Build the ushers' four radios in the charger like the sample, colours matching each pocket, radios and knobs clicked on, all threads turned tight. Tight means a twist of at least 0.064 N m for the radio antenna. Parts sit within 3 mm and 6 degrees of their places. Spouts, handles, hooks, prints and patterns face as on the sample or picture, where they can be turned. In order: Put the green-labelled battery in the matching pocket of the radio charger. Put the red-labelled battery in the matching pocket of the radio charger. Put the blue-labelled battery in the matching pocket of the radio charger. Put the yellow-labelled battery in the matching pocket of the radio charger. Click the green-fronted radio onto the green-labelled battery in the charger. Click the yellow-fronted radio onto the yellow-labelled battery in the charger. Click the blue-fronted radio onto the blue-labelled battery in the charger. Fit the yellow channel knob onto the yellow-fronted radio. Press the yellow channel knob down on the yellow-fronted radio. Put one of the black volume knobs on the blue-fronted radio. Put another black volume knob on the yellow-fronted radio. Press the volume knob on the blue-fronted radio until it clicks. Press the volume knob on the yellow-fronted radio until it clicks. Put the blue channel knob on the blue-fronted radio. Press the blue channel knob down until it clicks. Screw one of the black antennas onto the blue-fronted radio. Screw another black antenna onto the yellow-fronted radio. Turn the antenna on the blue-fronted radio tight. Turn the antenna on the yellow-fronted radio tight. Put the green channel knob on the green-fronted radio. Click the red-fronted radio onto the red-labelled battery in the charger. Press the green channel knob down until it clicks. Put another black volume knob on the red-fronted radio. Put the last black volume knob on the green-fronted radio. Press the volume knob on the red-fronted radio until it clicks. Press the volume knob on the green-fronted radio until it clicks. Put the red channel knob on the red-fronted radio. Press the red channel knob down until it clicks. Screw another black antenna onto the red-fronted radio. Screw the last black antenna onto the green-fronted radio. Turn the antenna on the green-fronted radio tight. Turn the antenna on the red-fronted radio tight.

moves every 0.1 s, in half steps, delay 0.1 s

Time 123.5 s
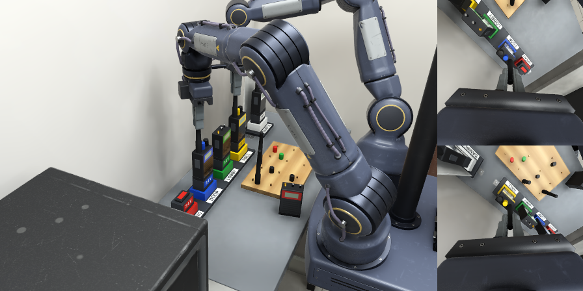C531 R514635539499600500516500401010e591560537 L488635488500600500508500400010e524564419

R502502498500608498500 L500500500500608502500
R502502498500610500500 L500500500500610502500
R502502498500610500500 L500500500502610502500e478516489
R502500498500610500500 L500500498502608502500
